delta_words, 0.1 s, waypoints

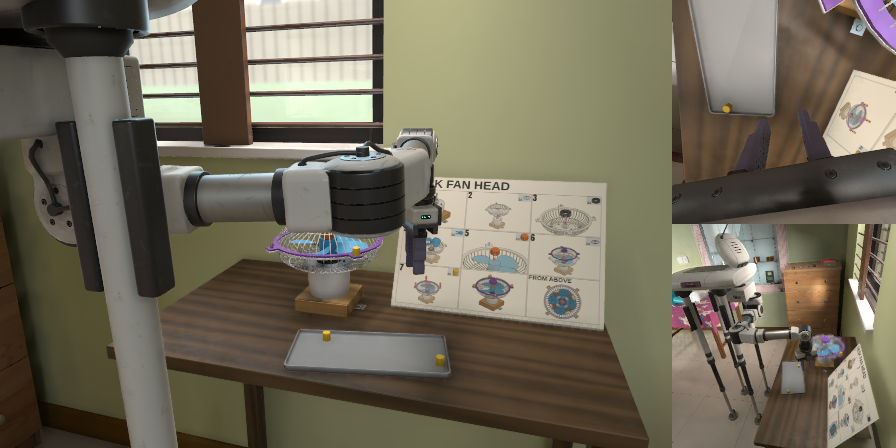R 144 325 919, 0 100 0, -16 0 99, 34. Base. Camera 1234, -1 26 97, 100 2 0

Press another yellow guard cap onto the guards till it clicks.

R right 15 down 31 near 60 tipaway 0 B500500500
